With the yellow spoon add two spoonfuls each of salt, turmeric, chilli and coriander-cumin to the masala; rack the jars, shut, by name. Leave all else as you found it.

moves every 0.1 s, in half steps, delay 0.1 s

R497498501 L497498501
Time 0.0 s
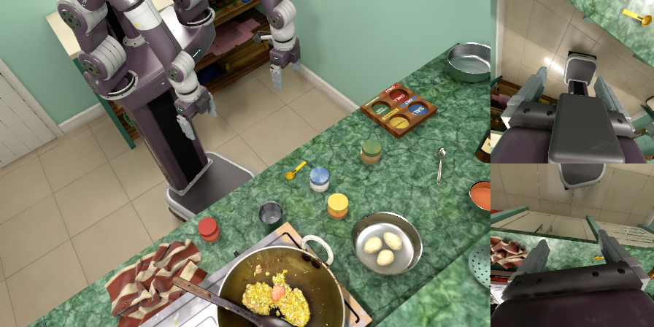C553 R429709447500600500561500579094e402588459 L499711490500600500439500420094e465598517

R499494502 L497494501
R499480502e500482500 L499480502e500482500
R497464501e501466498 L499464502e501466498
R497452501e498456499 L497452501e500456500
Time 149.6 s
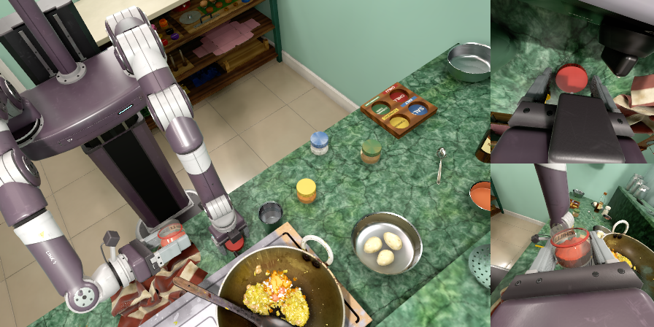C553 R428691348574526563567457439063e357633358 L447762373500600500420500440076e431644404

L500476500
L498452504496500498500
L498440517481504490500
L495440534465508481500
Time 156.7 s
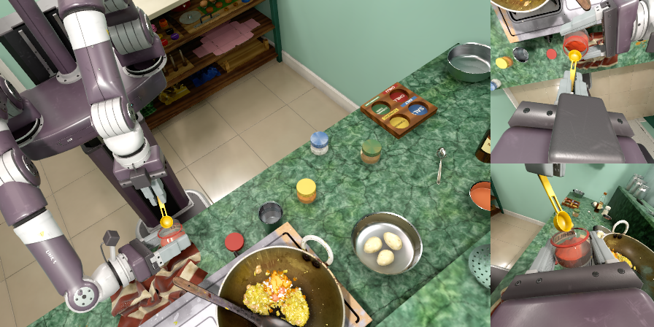C553 R428691348574526562567457439063e357633358 L422672359503599486402500478010e408575423

L498526483504502500500
L498516492
L497508496
L501502494
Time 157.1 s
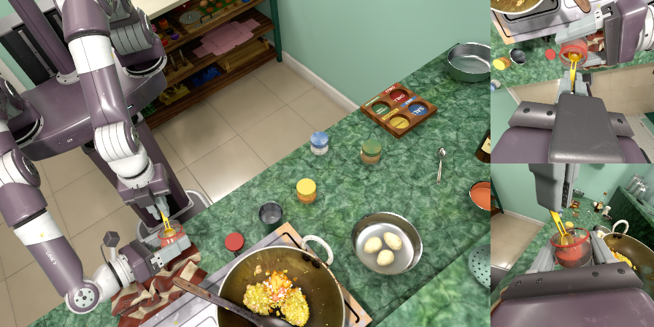C553 R428691348574526563567457439063e357633358 L422678354503600491402501479010e409581416

L503500490
L502498488497500501500
L502494488496500500500
L503490490
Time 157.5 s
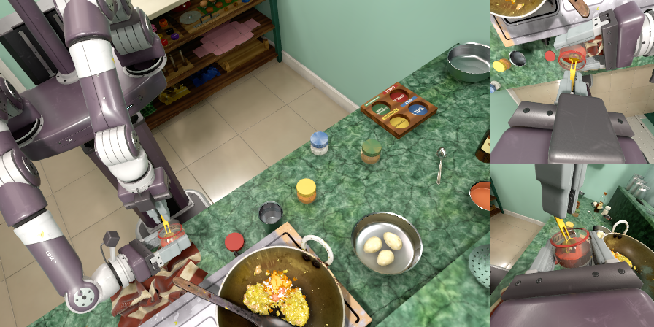C553 R428691348574526563567457439063e357634358 L423678352502599490402500479010e409582415

L505490491
L506490494
L504490497
L504490502500498500500
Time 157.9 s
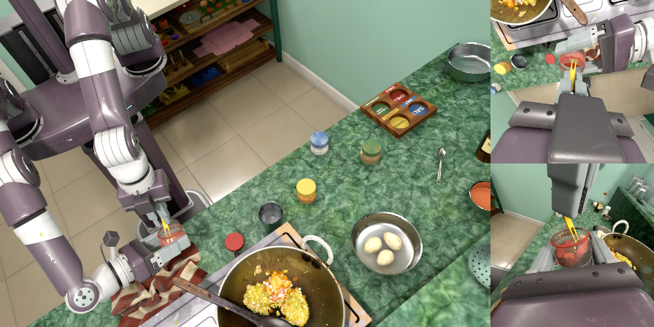C553 R428691348574526563567457439063e357633358 L424676350502599489402500479010e409583414

L502490508502498501500
L501488512
L498488512
L497488514496500498500
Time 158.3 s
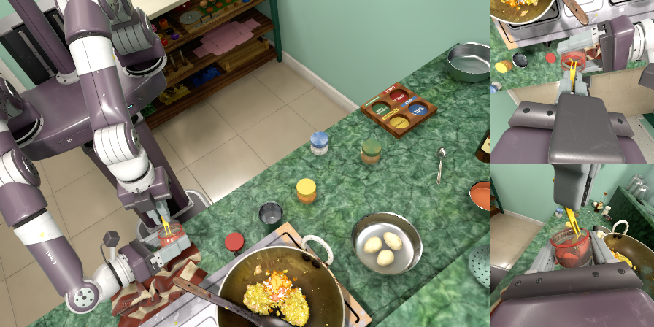C553 R428691348574526563567457439063e357633358 L424674350502599490402500478010e410582415

L496488516488500498500
L495496522472500494500
L496506528457500491500
L495512534447500489500
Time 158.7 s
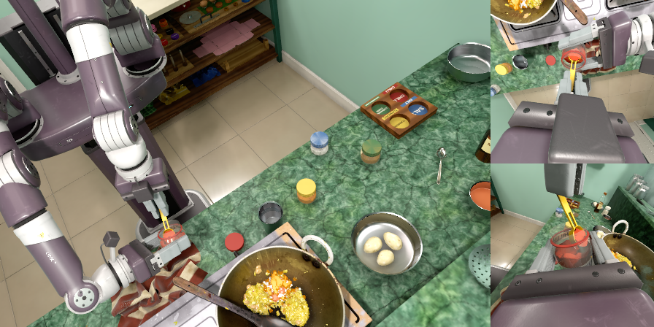C553 R428691348574526563567457439063e357633358 L423673354506597475402500478010e407574425

L494516533440500488500
L494516531439500487500
L494512528441500486500
L494504524451500489500
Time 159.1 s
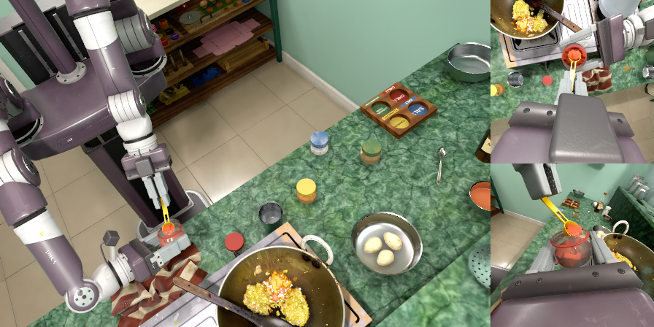C553 R428691348574526563567457439063e357634358 L422677360513580441402500478010e406573432

L497496519461500492500
L498494512477500497500
hold
L499498502498500499500
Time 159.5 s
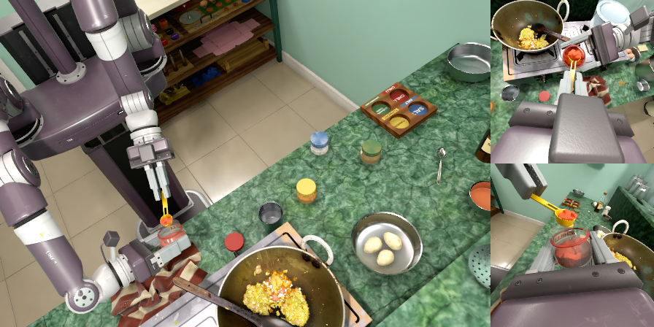C553 R428691348574526563567457439063e357634358 L421677364517559421402500478010e406578432

hold
hold
hold
hold
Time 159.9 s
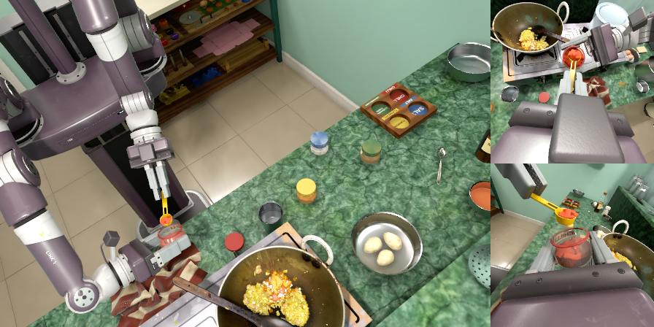C553 R428691348574526563567457439063e357634358 L421677364518558421402500478010e406578432

L507484508500498500500
L519474515500494500500
L548482512500486500500
L578494503500480500500
